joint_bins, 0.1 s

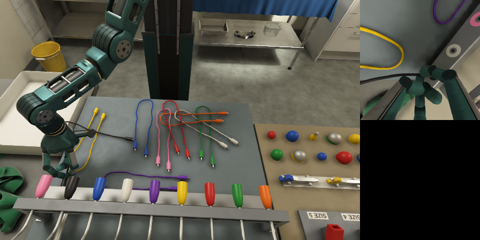R joints 37 34 51 -4 -89 -40, 533 -282 905, 56 3 -83, 83 5 56, 16, tips 0 30 107, 8 5 148, -9 5 148. Torso joints 824. Base. Camera 780 68 1526, -61 0 -79, -3 100 3

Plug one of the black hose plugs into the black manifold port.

126 131 122 128 131 131 35 128 128 128 128 128 128 128 128 128 128 128 128 128
